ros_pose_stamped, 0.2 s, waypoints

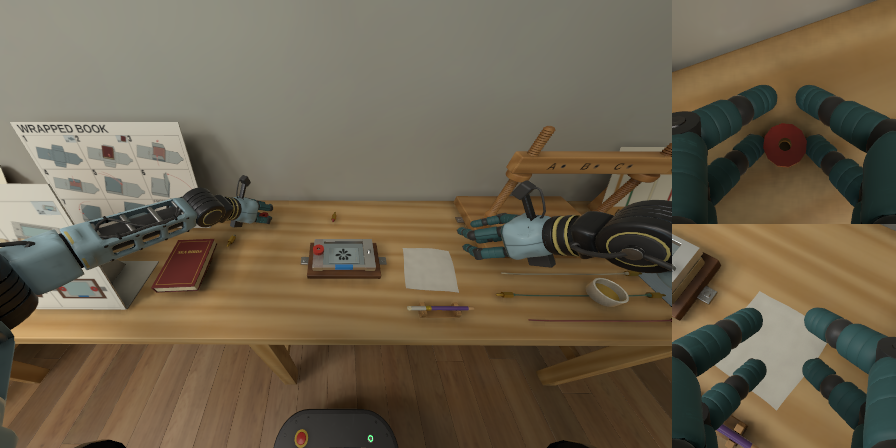R 442 -288 981, 62 35 -71, 50 -87 1, 24, tips 19 -20 131, 19 20 131, -19 20 131, -19 -20 131. L 655 228 855, 68 -30 -67, -40 -92 0, 10, tips 18 14 130, 19 -12 129, -19 -20 131, -19 21 131. Base. Head 0 46. Camera 134 0 1335, 69 0 -72, 0 -100 0
right_pose: {position: {x: 0.4420, y: -0.2876, z: 0.9807}, orientation: {x: -0.893, y: -0.239, z: -0.370, w: 0.095}}
right_gripper: {position: 0.0238}
right_thumb: {thumb_x: 0.0187, thumb_y: -0.0201, thumb_z: 0.1313}
right_index: {index_x: 0.0186, index_y: 0.0199, index_z: 0.1309}
right_middle: {middle_x: -0.0186, middle_y: 0.0202, middle_z: 0.1312}
right_ring: {ring_x: -0.0186, ring_y: -0.0199, ring_z: 0.1312}
left_pose: {position: {x: 0.6552, y: 0.2278, z: 0.8547}, orientation: {x: 0.894, y: -0.188, z: 0.398, w: 0.083}}
left_gripper: {position: 0.0100}
left_thumb: {thumb_x: 0.0185, thumb_y: 0.0144, thumb_z: 0.1298}
left_index: {index_x: 0.0186, index_y: -0.0118, index_z: 0.1291}
left_middle: {middle_x: -0.0186, middle_y: -0.0198, middle_z: 0.1313}
left_ring: {ring_x: -0.0186, ring_y: 0.0213, ring_z: 0.1314}
base: {forward: 0.0000, left: 0.0000, turn_left: 0.000}
head: {pan: 0.001, tilt: 0.801}

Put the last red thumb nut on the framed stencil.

right_pose: {position: {x: 0.4417, y: -0.2874, z: 0.9809}, orientation: {x: -0.893, y: -0.239, z: -0.370, w: 0.095}}
right_thumb: {thumb_x: 0.0187, thumb_y: -0.0199, thumb_z: 0.1313}
right_index: {index_x: 0.0186, index_y: 0.0200, index_z: 0.1310}
right_middle: {middle_x: -0.0186, middle_y: 0.0204, middle_z: 0.1312}
right_ring: {ring_x: -0.0186, ring_y: -0.0205, ring_z: 0.1310}
left_pose: {position: {x: 0.6552, y: 0.2276, z: 0.8981}, orientation: {x: 0.893, y: -0.192, z: 0.397, w: 0.085}}
left_gripper: {position: 0.0187}
left_thumb: {thumb_x: 0.0185, thumb_y: 0.0171, thumb_z: 0.1308}
left_index: {index_x: 0.0186, index_y: -0.0172, index_z: 0.1312}
left_middle: {middle_x: -0.0186, middle_y: -0.0173, middle_z: 0.1316}
left_ring: {ring_x: -0.0186, ring_y: 0.0153, ring_z: 0.1314}
base: {forward: -0.0001, left: 0.0001, turn_left: 0.000}
